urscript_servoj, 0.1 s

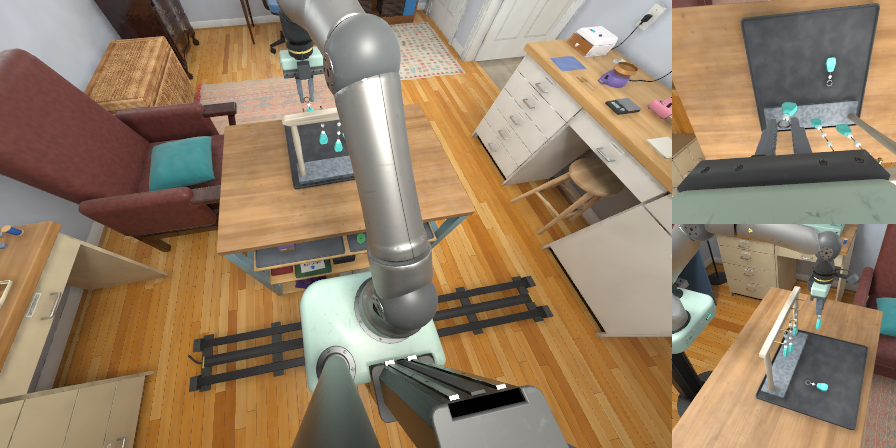R joints -11 39 -1 64 0 77 9, 657 114 250, 0 -1 -100, 3 -100 1, 19. Torso joints 577. Camera -6 139 688, 44 -8 -89, -17 -98 0
servoj([-0.1911, 0.6833, -0.0132, 1.1162, 0.0036, 1.3448, 0.1544])
rq_move(210)
set_torso([0.577])

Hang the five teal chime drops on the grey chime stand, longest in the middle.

servoj([-0.2015, 0.7342, 0.0003, 1.0029, 0.0250, 1.5545, 0.1734])
rq_move(217)
